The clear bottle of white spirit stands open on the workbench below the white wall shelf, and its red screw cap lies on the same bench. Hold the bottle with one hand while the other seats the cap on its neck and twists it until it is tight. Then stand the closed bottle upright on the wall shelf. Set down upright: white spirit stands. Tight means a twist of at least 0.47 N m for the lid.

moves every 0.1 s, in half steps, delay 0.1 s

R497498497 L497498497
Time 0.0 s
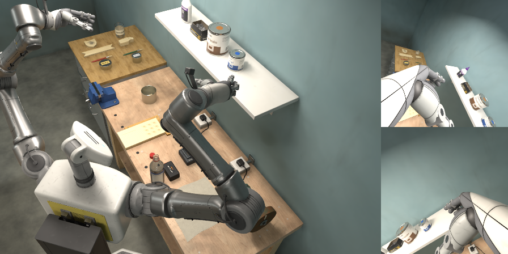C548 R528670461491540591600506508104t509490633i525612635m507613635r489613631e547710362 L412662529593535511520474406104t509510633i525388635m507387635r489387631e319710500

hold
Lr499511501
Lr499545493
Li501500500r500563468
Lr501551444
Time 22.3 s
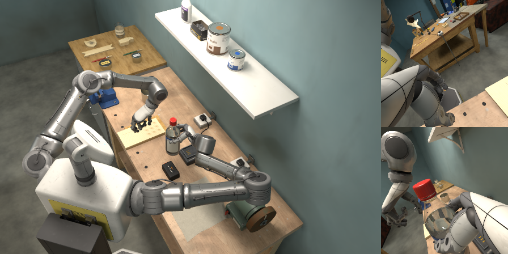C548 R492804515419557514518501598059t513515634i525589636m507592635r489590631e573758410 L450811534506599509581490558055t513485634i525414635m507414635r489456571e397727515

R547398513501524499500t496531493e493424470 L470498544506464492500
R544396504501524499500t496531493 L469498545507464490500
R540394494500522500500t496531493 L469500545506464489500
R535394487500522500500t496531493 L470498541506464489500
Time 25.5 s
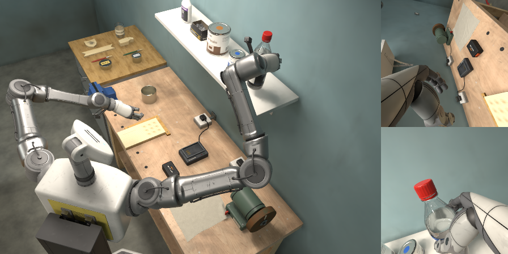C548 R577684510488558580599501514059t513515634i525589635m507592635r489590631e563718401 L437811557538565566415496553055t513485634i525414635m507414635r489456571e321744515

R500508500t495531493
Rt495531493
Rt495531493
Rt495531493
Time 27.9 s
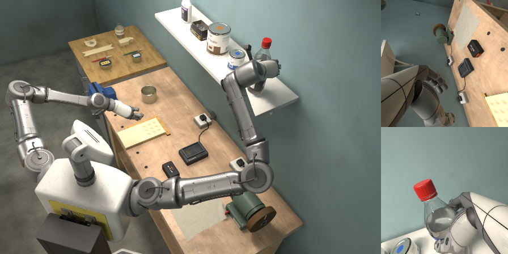C548 R578692511489558581599501513059t513515634i525589635m507592635r489590631e565721398 L437811556539564566415497553055t513485634i525414635m507414635r489456571e320746515

R494504497t494531493
R496506496t494531493
R496506496t494531493
R496506496t494531493
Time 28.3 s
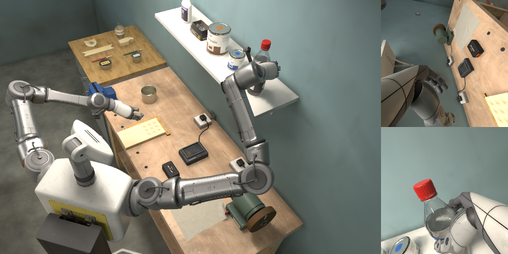C548 R578694511489558581599501514059t513515634i525589635m507591635r489590631e565721397 L437811556539564566415497553055t513485634i525414635m507414635r489456571e320746515

R496494496t494531493
Rt494531493
Rt494531493
Rt494531493
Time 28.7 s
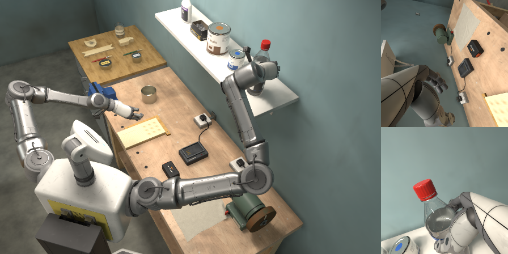C548 R578694511489558581599501514059t513515634i525589635m507591635r489590631e565721397 L437811556539564566415497553055t513485634i525414635m507414635r489456571e320746515

Rt494531493
Rt494531493
R496498496t495522496i500490499m500493499r500496500
Rt498506499i500497500m500498500r500499500
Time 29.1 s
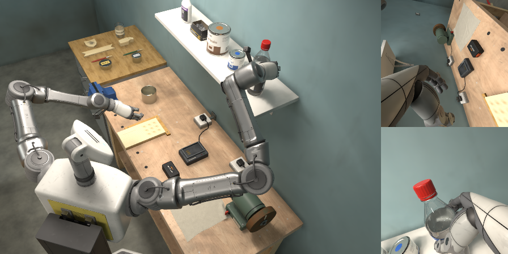C548 R578694511489558581599501514059t513515634i525589635m507591635r489590631e565721397 L437811556539564566415497553055t513485634i525414635m507414635r489456571e320746515

Rt500499500i500501500m500501500r500501500
hold
Rt500501500i500501500m500501500r500501500
Rt500501500r500501500
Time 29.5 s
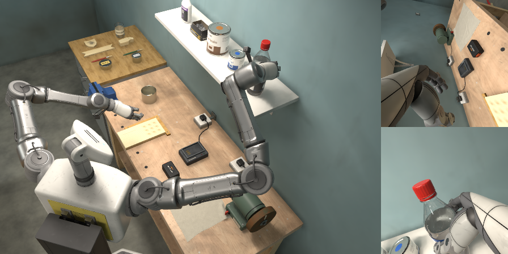C548 R578694511489558581599501514065t512511634i526591635m507593635r489591631e565721397 L437811556539564566415497553055t513485634i525414635m507414635r489456571e320746515

Rt500499500i499503500m500503500r500503500
Rt499494500i499506500m500506500r500507500
Rt498490500i499510500m500511500r500510500
Rt498489500i499511500m499510500r500510500
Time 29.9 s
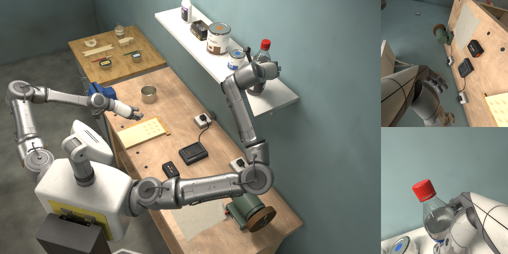C548 R578694511489558581599501514075t511507634i525596636m507599635r489597631e565721397 L437811556539564566415497553055t513485634i525414635m507414635r489456571e320746515

R496496496t499491500i500510500m499509500r500509500
R496490490t499493500i500506500m500507500r500507500
R499484482i500502500m500503500r500504500
R501478470t500499500i500499500r500501500
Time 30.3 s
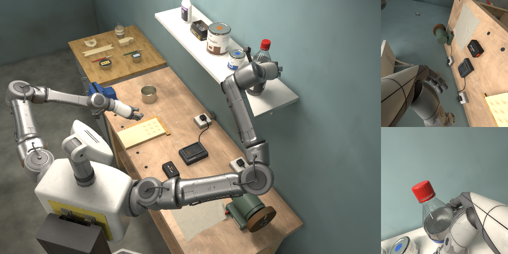C548 R578693510489558581599501514099t509495634i525609636m507611636r489609631e565721396 L437811556539564566415497553055t513485634i525414635m507414635r489456571e320746515

R499470459m500498500r500499500
R496462442m500497500
R489458429
R472462421
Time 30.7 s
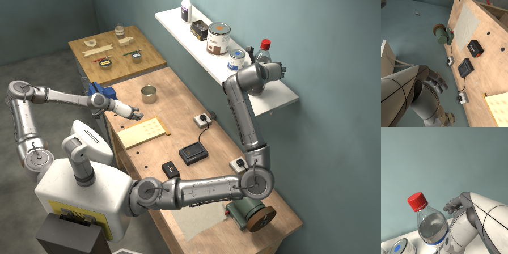C548 R578687501489558581599501513097t509495634i525607636m506608636r489608631e565721393 L437811556539564566415497553055t513485634i525414635m507414635r489456571e320746515

R455470421
R445482431
R446492449
R459496467
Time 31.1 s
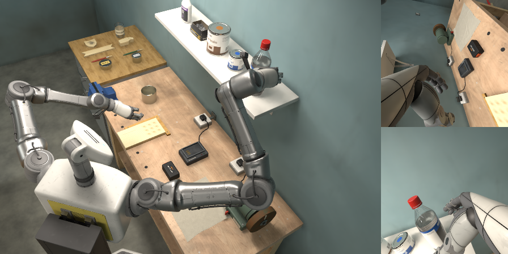C548 R570682485489557581599500513097t509495634i525607636m506608636r489608631e564722386 L437811556539564566415497553055t513485634i525414635m507414635r489456571e320746515

R473498482
hold
R493498496
hold
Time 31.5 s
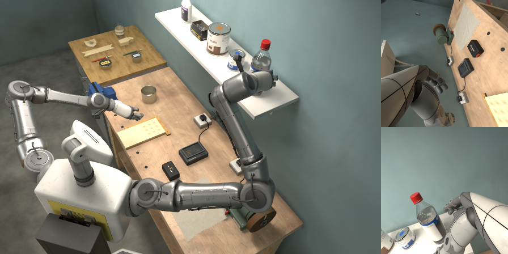C548 R565682482489558581599500513097t509495634i525607636m506608636r489608631e564722384 L437811556539564566415497553055t513485634i525414635m507414635r489456571e320746515

hold
hold
R497498497
hold
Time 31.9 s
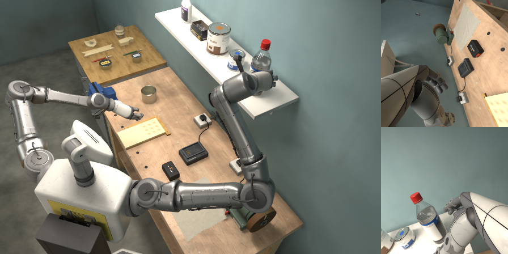C548 R565682482489558581599501514097t509495634i525607636m506608636r489608631e564722384 L437811556539564566415497553055t513485634i525414635m507414635r489456571e320746515

hold
hold
hold
hold
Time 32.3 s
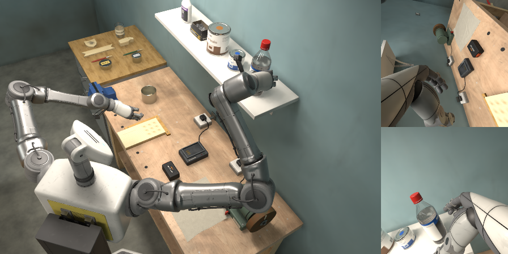C548 R565682482489558581599501514097t509495634i525607636m506608636r489608631e564722384 L437811556539564566415497553055t513485634i525414635m507414635r489456571e320746515

done
